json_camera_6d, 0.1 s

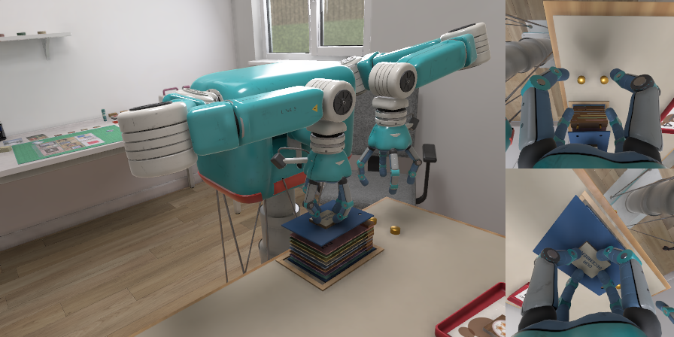R 139 84 704, 6 93 35, 78 -27 57, 39, tips 0 -25 123, 22 0 122, 0 27 123, -22 0 122. L 293 25 812, 8 93 35, 99 -4 -14, 79, tips 0 46 124, 46 0 123, 0 -47 123, -47 0 123. Base. Camera 1308, -8 -93 -36
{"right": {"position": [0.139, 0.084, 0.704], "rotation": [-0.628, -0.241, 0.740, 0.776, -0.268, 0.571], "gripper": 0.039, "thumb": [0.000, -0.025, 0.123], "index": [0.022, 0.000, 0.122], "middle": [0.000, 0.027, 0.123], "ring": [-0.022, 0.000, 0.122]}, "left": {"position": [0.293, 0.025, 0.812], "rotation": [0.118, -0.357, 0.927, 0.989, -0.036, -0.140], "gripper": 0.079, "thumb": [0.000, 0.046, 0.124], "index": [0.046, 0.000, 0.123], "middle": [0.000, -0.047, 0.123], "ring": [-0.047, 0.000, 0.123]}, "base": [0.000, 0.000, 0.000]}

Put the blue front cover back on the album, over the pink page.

{"right": {"position": [0.140, 0.083, 0.705], "rotation": [-0.628, -0.242, 0.739, 0.776, -0.268, 0.572], "gripper": 0.024, "thumb": [0.000, -0.015, 0.119], "index": [0.011, 0.000, 0.117], "middle": [0.000, 0.011, 0.116], "ring": [-0.011, 0.000, 0.117]}, "left": {"position": [0.293, 0.025, 0.812], "rotation": [0.118, -0.357, 0.927, 0.990, -0.036, -0.140], "gripper": 0.080, "thumb": [0.000, 0.046, 0.123], "index": [0.046, 0.000, 0.124], "middle": [0.000, -0.047, 0.123], "ring": [-0.047, 0.000, 0.123]}, "base": [0.000, 0.000, -0.001]}
